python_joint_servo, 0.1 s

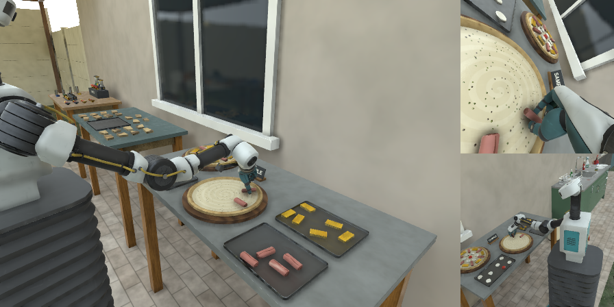R joints 52 11 47 32 -69 -65, 680 -292 40, 19 -17 -97, 65 76 0, 7, tips 15 30 124, 16 61 126, 7 44 69, -10 41 61, -22 40 55. Torso joints 405. Base. Camera -121 -905 585, 70 62 -36, 67 -75 0
arm.servo_j([0.912, 0.194, 0.825, 0.556, -1.196, -1.132])
arm.gripper.move(0.007)
arm.move_thumb(0.015, 0.030, 0.124)
arm.move_index(0.016, 0.061, 0.126)
arm.move_middle(0.007, 0.044, 0.069)
arm.move_ring(-0.010, 0.041, 0.061)
arm.move_little(-0.022, 0.040, 0.055)
torso.move(0.405)
base.move(0.000, 0.000, 0.000)

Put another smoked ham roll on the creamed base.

arm.servo_j([0.911, 0.195, 0.847, 0.552, -1.214, -1.120])
arm.gripper.move(0.015)
arm.move_thumb(0.015, 0.023, 0.124)
arm.move_index(0.015, 0.068, 0.126)
arm.move_little(-0.021, 0.040, 0.055)
